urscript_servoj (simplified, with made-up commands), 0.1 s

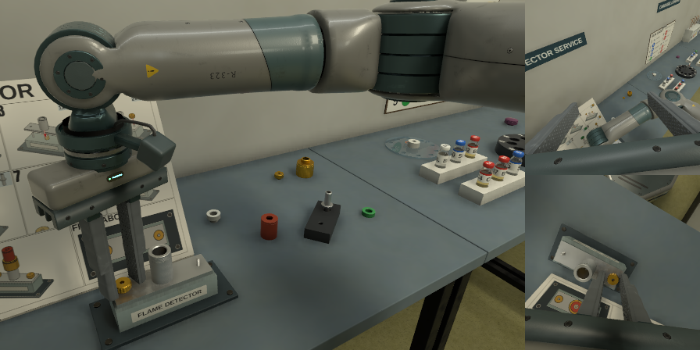R joints 85 5 -90 79 -95 89 -122, 629 67 63, 0 0 -100, -27 96 0, 28. L joints 107 30 -45 112 -94 91 46, 555 41 590, 60 -58 -55, -67 -74 6, 128. Torso joints 707. Camera 238 143 402, 72 -52 -46, -57 -82 3
right: servoj([1.4817, 0.0930, -1.5664, 1.3780, -1.6636, 1.5516, -2.1276])
right: rq_move(200)
left: servoj([1.8621, 0.5241, -0.7796, 1.9548, -1.6400, 1.5960, 0.7996])
left: rq_move(0)
set_torso([0.707])

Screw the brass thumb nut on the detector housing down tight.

right: servoj([1.4900, 0.0930, -1.5797, 1.3785, -1.6536, 1.5408, -2.5624])
